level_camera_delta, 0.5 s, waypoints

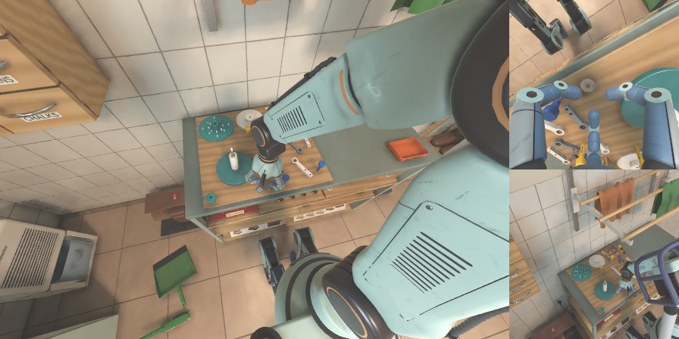R 40 539 267, 0 100 -1, -70 1 71, 37, tips 0 -28 133, 22 13 133, -23 13 133. Base. Camera 596, 0 87 50, 100 0 0

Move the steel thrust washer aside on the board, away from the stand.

R509522494500503500501t500501500i500500500m500500500 B500500500
